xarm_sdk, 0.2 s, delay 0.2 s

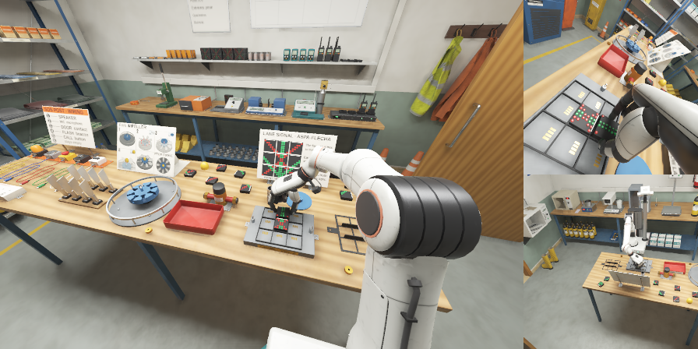R 569 204 64, -4 -7 -100, 0 100 -7, 31, tips 21 31 177, 21 103 177, 9 64 89, -15 61 79, -31 60 72. Base. Camera 27 177 655, 79 18 -59, 23 -97 0
arm.set_servo_cartesian([569.0, 203.5, 64.2, -176.1, -2.2, 179.8])
arm.set_gripper_position(193)
arm.move_thumb(20.7, 31.2, 176.7)
arm.move_index(20.9, 103.0, 177.4)
arm.move_middle(8.9, 64.0, 88.6)
arm.move_ring(-14.7, 60.8, 79.2)
arm.move_little(-31.3, 59.8, 72.0)
base.move(0.0, 0.0, 0.0)

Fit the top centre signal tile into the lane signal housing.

arm.set_servo_cartesian([566.6, 205.0, 59.4, -178.8, -5.0, 180.0])
arm.set_gripper_position(98)
arm.move_thumb(21.4, 45.5, 174.3)
arm.move_index(22.6, 88.9, 174.7)
arm.move_middle(8.9, 64.0, 88.5)
arm.move_ring(-15.1, 61.3, 78.7)
arm.move_little(-30.4, 59.3, 72.5)
base.move(0.2, 0.0, 0.0)
